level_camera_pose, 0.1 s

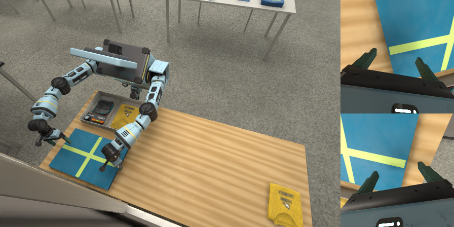R -760 1060 450, 17 98 -12, -99 16 -6, 107. L -374 1063 316, -18 98 1, -74 -15 66, 107. Base. Camera 1136, -2 84 54, 100 2 0
R310765363517598488401516494107 L407766329482598501426485566107 B500500500

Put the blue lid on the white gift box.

R312766361518597486402519509107 L405767329480598501417483553107
